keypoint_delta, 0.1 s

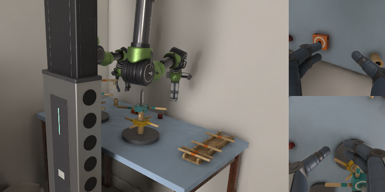R 170 369 1370, 0 100 1, -9 1 -100, 24, tips 0 -21 145, 12 20 147, -12 20 147. L -127 430 1748, 19 97 -16, -78 25 58, 55, tips 0 37 146, 12 -35 147, -12 -36 147. Base. Camera 582, 1 26 97, 100 -4 0

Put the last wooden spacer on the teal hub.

R499503501502501504500501495t500500500i500500500m500499500 L471536509495492562519508576t500500500i500500500m500500500
